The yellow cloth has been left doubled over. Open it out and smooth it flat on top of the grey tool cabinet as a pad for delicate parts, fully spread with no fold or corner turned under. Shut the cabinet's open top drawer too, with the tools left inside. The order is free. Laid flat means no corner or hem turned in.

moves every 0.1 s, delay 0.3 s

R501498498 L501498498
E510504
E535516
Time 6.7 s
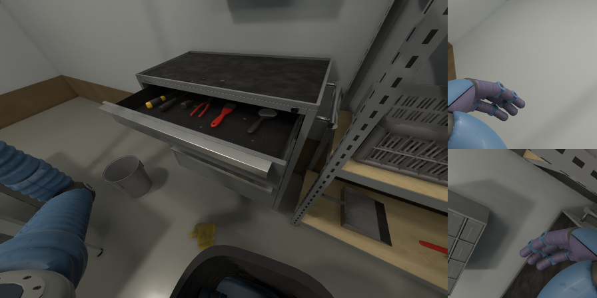C546 R542480331441485579571536560116t515473639i523611642m506611642r489611637e665529266 L355482362557483581582505443116t515527639i523389642m506389642r489389637e355615311 E519530

R501499499 E567530
E595542
E608548
E601545
E575533
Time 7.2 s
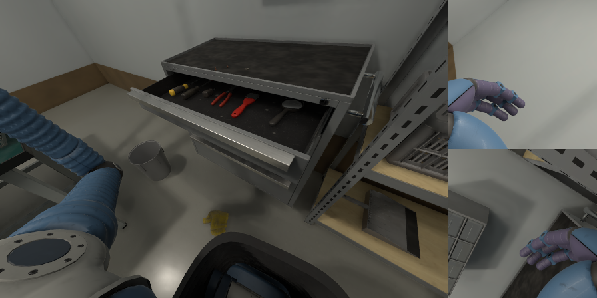C550 R566479321460485591583536542116t515473639i523611642m506611642r489611637e670528229 L390481392574483565567504426116t515527639i523389642m506389642r489389637e379613344 E532536

hold
hold
hold
hold
hold
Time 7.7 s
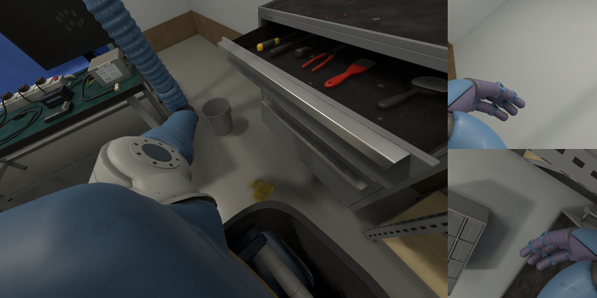C554 R596478293497485599593536508116t515473639i523611642m506611642r489611637e659527169 L460479424593483534535504406116t515527639i523389642m506389642r489389637e431612383 E554546

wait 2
L501501498502501503500t500497501i500503500m500503500r500503500
L503505498504503506500t500494502i500507500m500507500r500507500
L505510498506505509500t500492502i500509500m500509500r500509500
L507514497508506512500t500491501i500510500m500510500r500510500
L508516496509507514500t500492502i500510500m500510500r500510500
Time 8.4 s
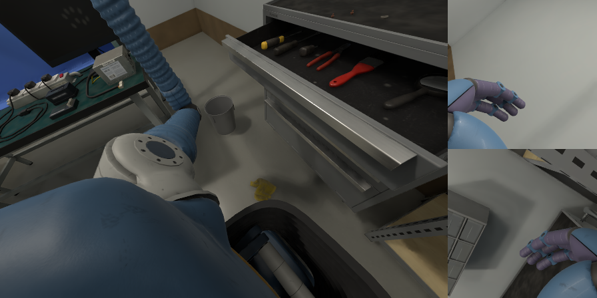C554 R596478292497485599593536508116t515473639i523611642m506611642r489611637e659527168 L462481424594486531532509406115t515523640i523393642m506393642r490392637e431613383 E554546

L509516496509507515500t500492502i500510500m500510500r500510500
L509516496509507515500t500489500i500510500m500510500r500510500
L509516496509507515500t500489500i500510500m500511500r500510500
L509515497509507514500t500495499i500510500m500511500r500511500
L509515497509508514500t500496500i500510500m500511500r500511500
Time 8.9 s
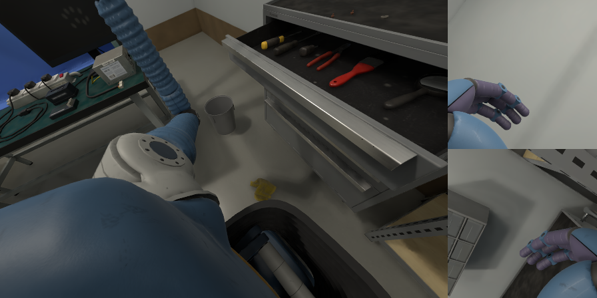C554 R596478292497485599593536508116t515473639i523611642m506611642r489611637e659527168 L467491422598507518516530406083t515508643i523410642m506410642r490409637e428617379 E554546

L509516496509508515500t500495498i500511500m500510500r500510500
L510516495509507515500t500493499i500511500m500510500r500510500
L510516496509507515500t500494501i500511500m500510500r500510500
L510515496509507515500t500492501i500510500m500511500r500511500
L510515495509507515500t500491501i500510500m500511500r500511500
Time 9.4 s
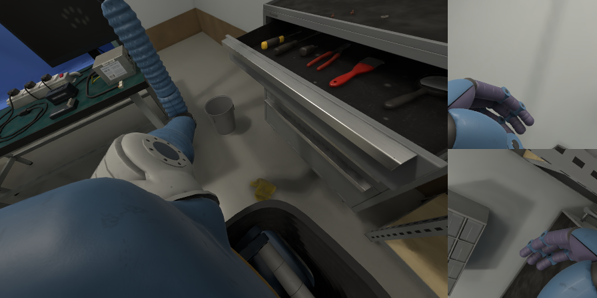C554 R596478292497485599593536508116t515473639i523611642m506611642r489611637e659527168 L472502421595531508492546412058t515500643i523428642m506427642r490426637e423618377 E554546

L510516495509507514500t500490501i500510500m500510500r500511500
L511516496509507514500t500489501i500507500m500505500r500507500
L511516496509507515500t500489500i500506500m500505500r500505500
L511516495509507515500t500489500i500504500m500505500r500504500
L511516495509507515500t500489500m500504500
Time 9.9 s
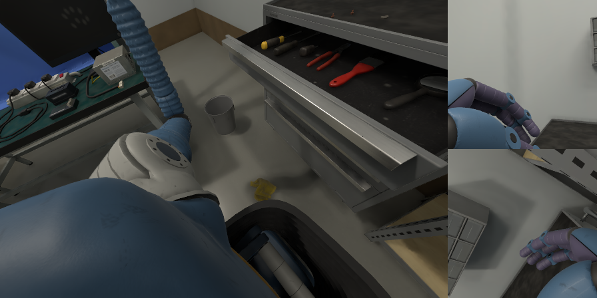C554 R596478292497485599593536508116t515473639i523611642m506611642r489611637e659527168 L477513419584555504468555423027t515486644i523444642m506443642r490444638e417617376 E554546

L511516495509507514500t500499500i500502499m500501499r500501500
L511516494508507514500t500493500i499505498m500502499
L511516494508507515500t500499500i500501500m501500500
L511516495509507515500t500496500i500499501m500500501
L511517495509507515500t500497500i500499500m500501500
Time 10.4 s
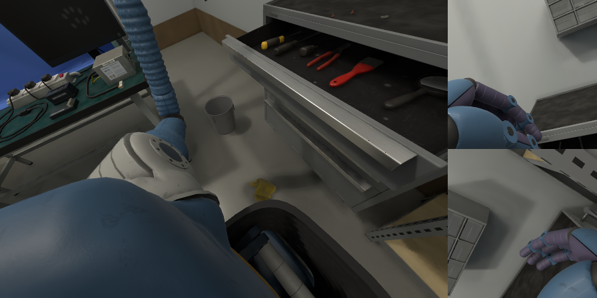C554 R596478292497485599593536508116t515473639i523611642m506611642r489611637e659527168 L482524417566575505443554438010t515474645i523449641m506448642r490447638e411614375 E554546

L512516494509507514500t500489500i499505498m500503499
L512516494509507514500t500499499i500499500m500499500e494495500
L510515494508507513500
L508512495506506510500
L505508496504504507500
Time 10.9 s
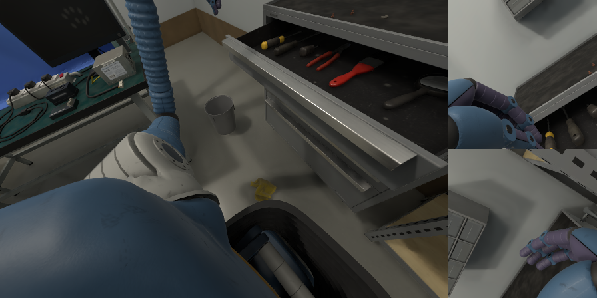C554 R596478292497485599593536508116t515473639i523611642m506611642r489611637e659527168 L487535415544589511422544455000t515465644i522451641m506450642r490447638e405610375 E554546

L502503498503502504500
hold
hold
L500497498
hold
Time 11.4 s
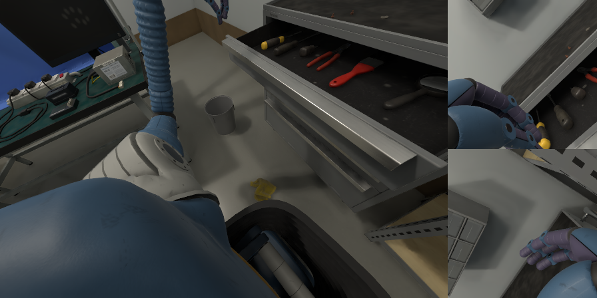C554 R596478292497485599593536508116t515473639i523611642m506611642r489611637e659527168 L489540414534593515415538463005t515468644i523448642m506448642r490447638e403608375 E554546

L500497498
L500496497
L500495497
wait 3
L501508497
L503519496500499500500
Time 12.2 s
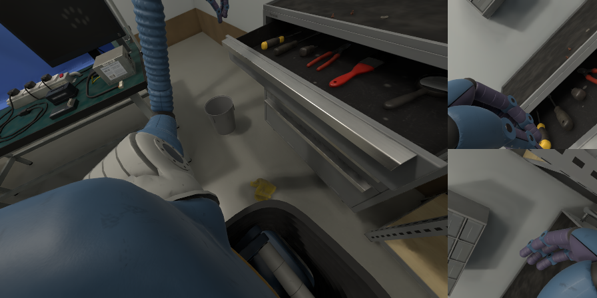C554 R596478292497485599593536508116t515473639i523611642m506611642r489611637e659527168 L490539414534593515415538463005t515468644i523448642m506448642r490447638e403607376 E554546

L505532495
L506540495
L504539495499500500500
L501533496
L499528496
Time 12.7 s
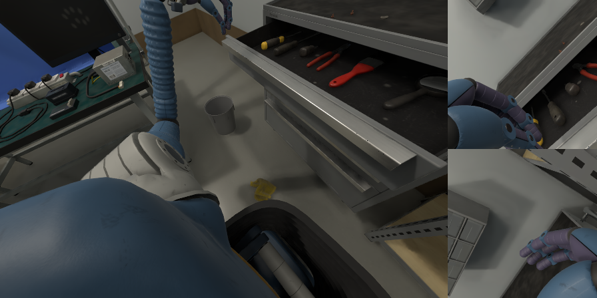C554 R596478292497485599593536508116t515473639i523611642m506611642r489611637e659527168 L492553412534593516415538462005t515468644i523448642m506448642r490447638e405620369 E554546

L497527496
L496526497
L496525497
L497522497e504521481
L497518497
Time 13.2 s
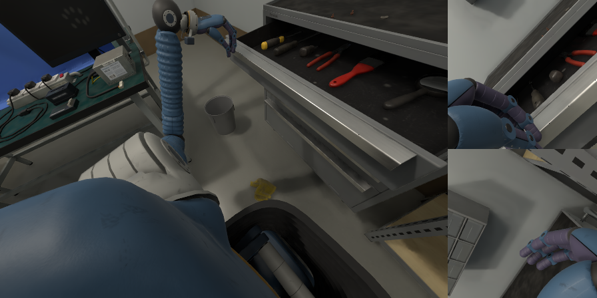C554 R596478292497485599593536508116t515473639i523611642m506611642r489611637e659527168 L491570411534593515415537462005t515468644i523448642m506448642r490447638e406634357 E554546

L498509498
L499501499
hold
hold
L500498499
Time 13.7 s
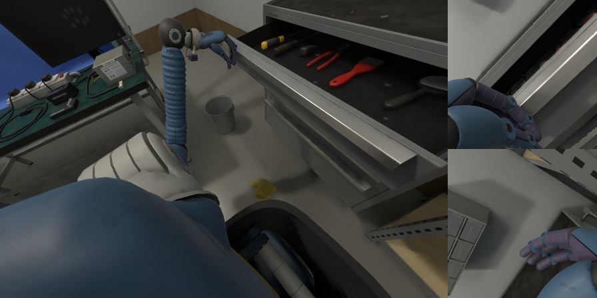C554 R596478292497485599593536508116t515473639i523611642m506611642r489611637e659527168 L490578411534593515415537462005t515468644i523448642m506448642r490447638e407640351 E554546

hold
L500498499
L500499500
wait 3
L506497501
L512497504501500500500
L517497506501500499500
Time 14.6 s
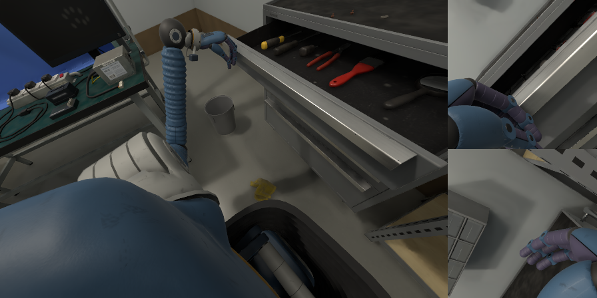C554 R596478292497485599593536508116t515473639i523611642m506611642r489611637e659527168 L490578411534593515415537462005t515468644i523448642m506448642r490447638e407640351 E554546

L519497507501500498500
L525498509503500495500m500496501
L531499512504500493500
L535500514504500491500m500494502e525511500
L536500515504500491500m500494503e529513499
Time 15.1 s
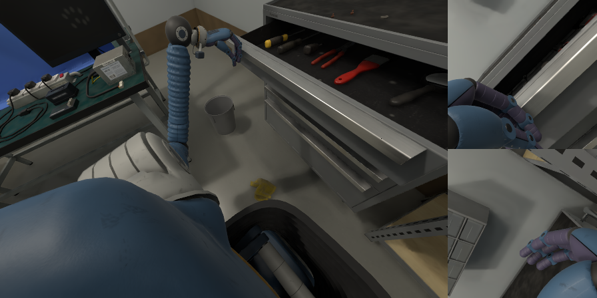C554 R596478292497485599593536508116t515473639i523611642m506611642r489611637e659527168 L497578414536592516416540462004t515468644i523448642m506450641r490447638e410640353 E554546

L536500515505500490500
L536499515505500490500
L536500515505500490500
L536500515505500490500m501496501
L536500514504500491500e533512496
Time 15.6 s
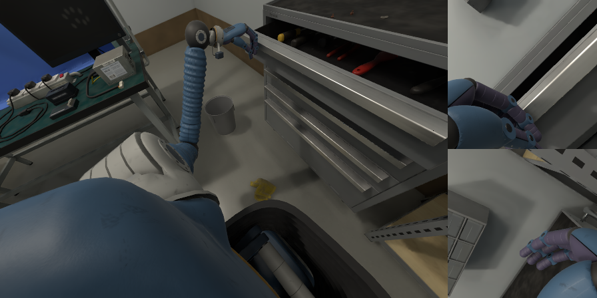C554 R596478292497485599593536508116t515473639i523611642m506611642r489611637e659527168 L517578423551583523424556466005t515468644i523448642m506448642r490447638e424646353 E554546

L534500514504500492500e533510497
L527499511503500494500
L520499508m500498501
L517498506501500498500m500502500
L516498506m499503499
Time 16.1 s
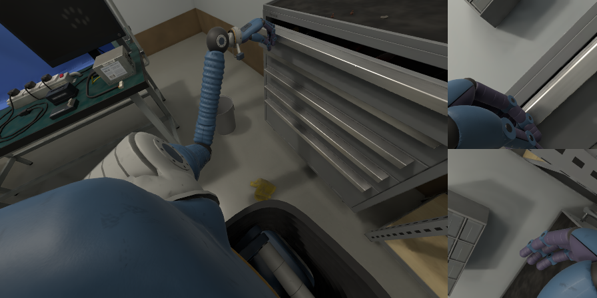C554 R596478292497485599593536508116t515473639i523611642m506611642r489611637e659527168 L536579432563572528434569471006t515468644i523448642m507446643r490447638e439650352 E554546

L515497506
L514498505m500501499
L509499503
Lm500492504
L504502501m500489505
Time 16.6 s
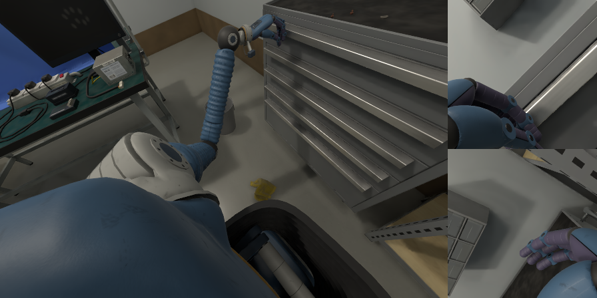C554 R596478292497485599593536508116t515473639i523611642m506611642r489611637e659526168 L545578436565570529436571472002t515468644i523448642m506453639r490447638e444649355 E554546

R500499499 Lm500487506
L503502500499500502500t499502500i500499500m500485507r500496501
L496503497498500503500t499506500i500495500m500481507r500492501e498500500
L486505493498501504500t500509500i500492500m500475507r500492500e489501497
R500498498 L472506487497501505500t500511500i500490500m500474504r500489500e477502494
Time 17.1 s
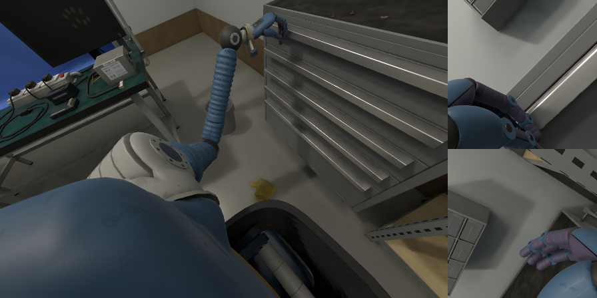C554 R596478292498485599593536508116t515473639i523611642m506611642r489611637e659527169 L546578436566569530437572472001t515468644i523448642m506456638r490449637e445649355 E554546

L460507481497501506500t500509500i500492500m500478501e468502490
L458514477497501507500m500499498r500496500e466506483
R499498498 L464524476497502507500m500509498
L476536478497502506500m500511498
L487544481497503505500
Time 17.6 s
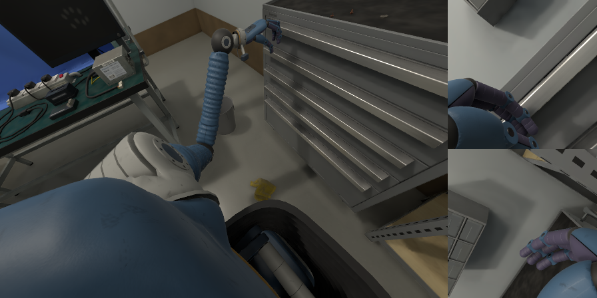C554 R596478292497485599593536508116t515473639i523611642m506611642r489611637e659526168 L532582430560575527431566470034t515479644i523436642m506423644r490435638e432651349 E554546

L494547482497503505500e486516468
L495547482497503505500e489515468
L495548482497503505500e488514467
L495547483498503505500e487512468
L495548483498503505500e487510469
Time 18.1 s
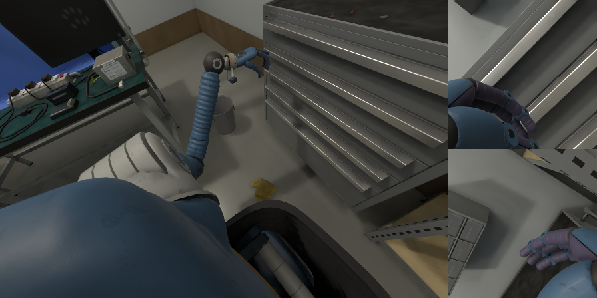C554 R596478292497485599593536508116t515473639i523611642m506611642r489611637e659526168 L523605419554582520424557470030t515480644i523435642m506435642r490435637e422659332 E554546

L496548483497503504500e488509470
L496548482497503504500e489508470
L495547482498503505500e489506471
L495547483498503505500e489505473
L495548483497503505500e490504474
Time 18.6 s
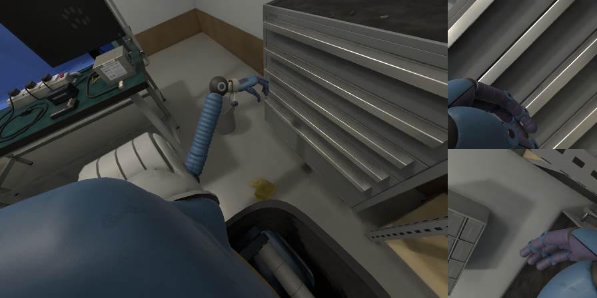C554 R596478292497485599593536508116t515473639i523611642m506611642r489611637e659526168 L520632410548587513418549471030t515480644i523435642m506435642r490435637e415665315 E554546

L496549483497503504500e491504475
L496547483498503504500e492503477
L496548482498503505500e493503477
L497546481498503505500e494502479
L498546479498503504500e495502479
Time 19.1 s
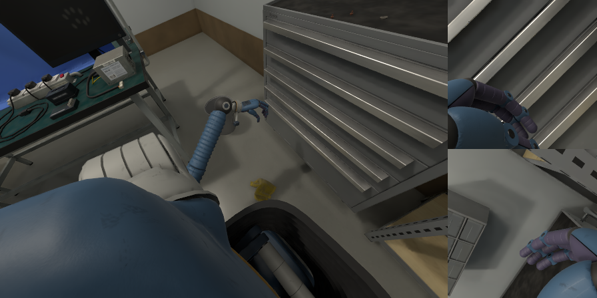C554 R596478292497485599593536508116t515473639i523611642m506611642r489611637e659527169 L517660401541591507413541474030t515480644i523435642m506435642r490435637e409667301 E554546

L499546477498503504500e496503479
L500545476498503505500e497502480
L502544475499503505500e499502480
L502544475499503504500e499502481
L501545475498503504500e500502482
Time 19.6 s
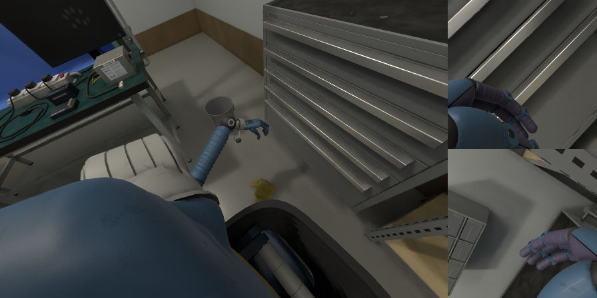C554 R596478292497485599593536508116t515473639i523611642m506611642r489611637e659527169 L516686389533594501408533478030t515480644i523435642m506435642r490435637e406668289 E554546

L502545474498503504500e501502484
L502544474499503504500e501501485
L502545475499503505500e503502486
L502544475499503505500e505502488
L501545475498503504500e505502489
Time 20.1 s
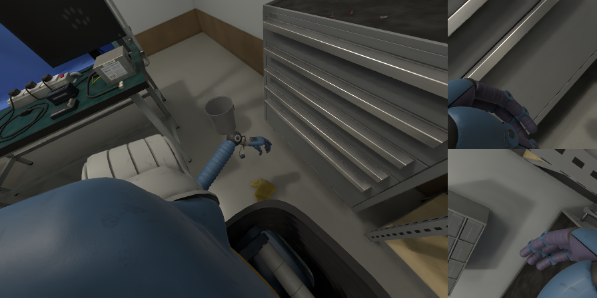C554 R596478292497485599593536508116t515473639i523611642m506611642r489611637e659527169 L517711376526597497405525482030t515480644i523435642m506435642r490435637e406669279 E554546

L501545474498503504500e505503490
L502545474499503504500e497499500
L502544475499503504500e491497508
L501543476499503504500
L501541477498503504500
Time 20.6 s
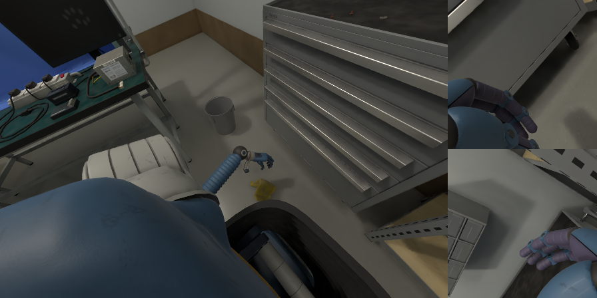C554 R596478292497485599593536508116t515473639i523611642m506611642r489611637e659527169 L517736362517598493402516487030t515480644i523435642m506435642r490435637e407669274 E554546

L502531482499503503500
L501520488
L500510494
hold
hold
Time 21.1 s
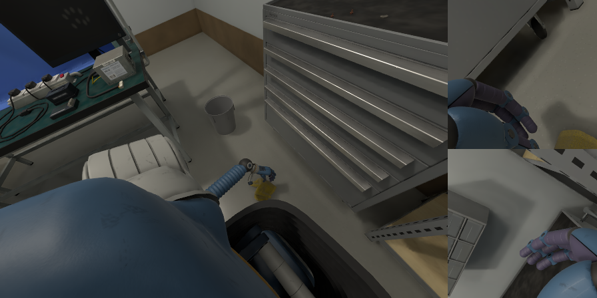C554 R596478292497485599593536508116t515473639i523611642m506611642r489611637e659526169 L517757350510599490401509492030t515480644i523435642m506435642r490435637e407670275 E554546

hold
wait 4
L492500504500499500500
L483501509500498500500e495497499
L472503514500496499500e490495498
L464504518500494499500e485493499
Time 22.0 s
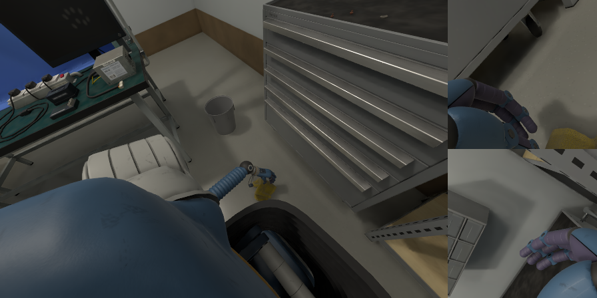C554 R596478292497485599593536508116t515473639i523611642m506611642r489611637e659527169 L517759350510599490401509492030t515480644i523435642m506435642r490435637e407670275 E554546

L458505520500494499500e483493500
L456505521500494498500
L458505521501493498500
L461504519501494499500
L470503514500496499500
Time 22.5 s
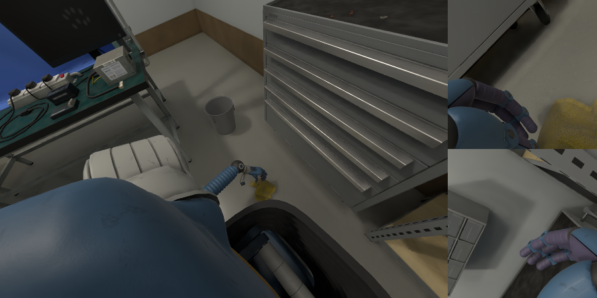C554 R596478292497485599593536508116t515473639i523611642m506611642r489611637e659527169 L500762358513599491402511483030t515480644i523435642m506435642r490435637e399666274 E554546

L480501510500497499500
L490501504
hold
L500498500
hold
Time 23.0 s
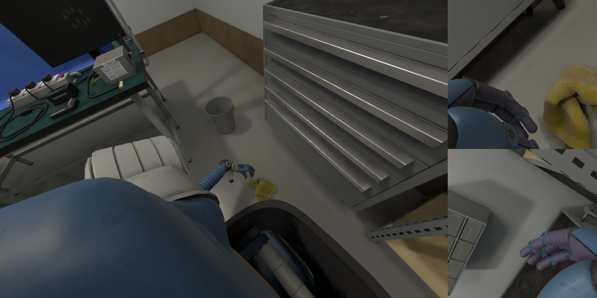C554 R596478292497485599593536508116t515473639i523611642m506611642r489611637e659527169 L484764366516598492404513475030t515480644i523435642m506435642r490435637e394664275 E554546

hold
L503501498500503501500
L508505495501506501500
L513509493501510502500
L516513490500514502500e511505517
L518514490500515502500
L517515490500513502500
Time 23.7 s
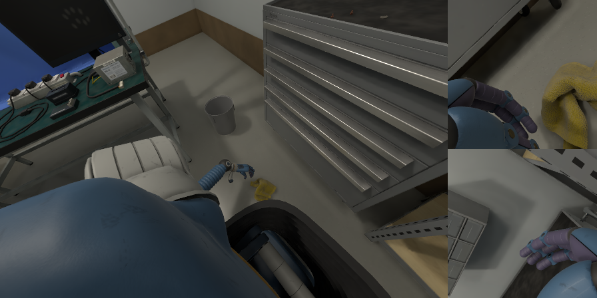C554 R596478292497485599593536508116t515473639i523611642m506611642r489611637e659527169 L486766365514599492403512481030t515480644i523435642m506435642r490435637e396664278 E554546

L513514493500509502500
L508514495500506501500
L506514497500504500500
L505514498
L504513499
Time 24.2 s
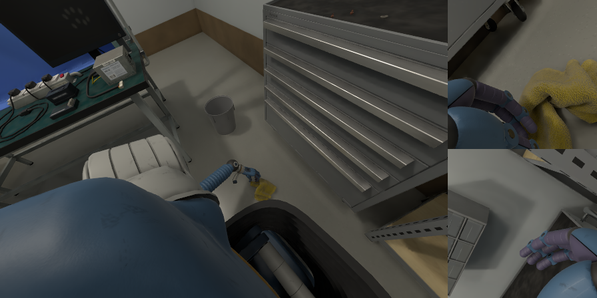C554 R596478292497485599593536508116t515473639i523611642m506611642r489611637e659527169 L493775360508599490400509503030t515480644i523435642m506435642r490435637e402667286 E554546

L503511499
L501506499
hold
Lt500501500
hold
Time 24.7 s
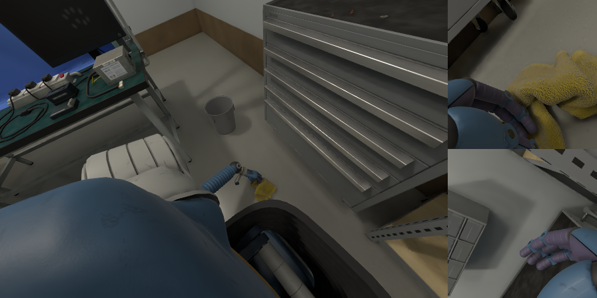C554 R596478292497485599593536508116t515473639i523611642m506611642r489611637e659527169 L496782359508599489401509505030t515481644i523435642m506435642r490435637e406668287 E554546

hold
L500500500t500501500
L500501499
L500501499
Lt499501500
L500502500
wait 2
Lt499501500
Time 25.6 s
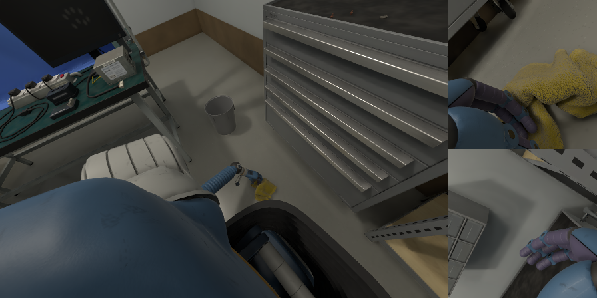C554 R596478292497485599593536508116t515473639i523611642m506611642r489611637e659527169 L496783359508599489400508505031t515481644i523435642m506435642r490435637e407668288 E554546

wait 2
L499502499t500497500i500502500m500503500r500503500
Lt500495500i500504500m500504500r500505500
Lt500495500m500504500r500505500
Lt500495500i500504500m500504500r500505500
L501501499t499500500i500504500m500504500r500505500
Li500504500m500504500r500505500
